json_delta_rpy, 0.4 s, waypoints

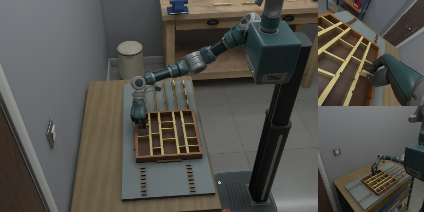R 604 -30 898, -4 2 -100, 9 100 2, 1, tips 14 38 124, 24 52 126, 6 54 125, -10 43 56, -22 42 51. Base. Camera 574 1251 2147, -3 -75 -66, -100 6 -2

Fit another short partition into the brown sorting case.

{"arm": {"position": {"x": 0.4, "y": -2.2, "z": -8.6}, "rotation": {"roll": 2.2, "pitch": -0.2, "yaw": -0.1}, "grip": 0.00, "thumb": {"thumb_x": 2.7, "thumb_y": 17.3, "thumb_z": -6.4}, "index": {"index_x": -2.6, "index_y": -10.0, "index_z": -3.9}, "middle": {"middle_x": -0.7, "middle_y": -6.9, "middle_z": -3.9}, "ring": {"ring_x": -0.3, "ring_y": -0.6, "ring_z": 0.2}, "little": {"little_x": 0.4, "little_y": 0.0, "little_z": -0.1}}}
